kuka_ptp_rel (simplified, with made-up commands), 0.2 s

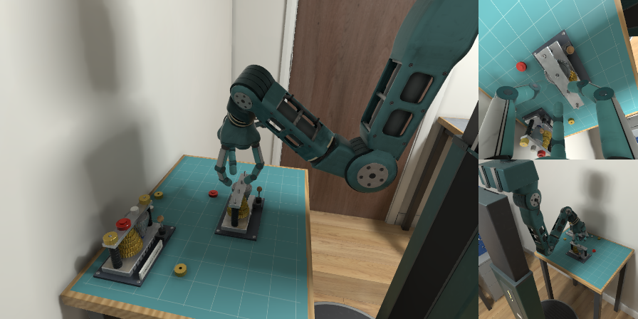R joints -3 2 125 -37 -104 -131, 396 -50 120, 2 0 -100, -46 89 -2, 39, tips 0 -31 153, 23 13 153, -23 13 153. Torso joints 723. Base. Camera 287 497 461, 16 -87 -47, -98 -20 3

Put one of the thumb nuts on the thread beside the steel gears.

GRIP(8.7)
SET_thumb({thumb_x 0.0, thumb_y 7.8, thumb_z -3.1})
SET_index({index_x -7.7, index_y -4.7, index_z -4.7})
SET_middle({middle_x 7.4, middle_y -4.6, middle_z -4.2})
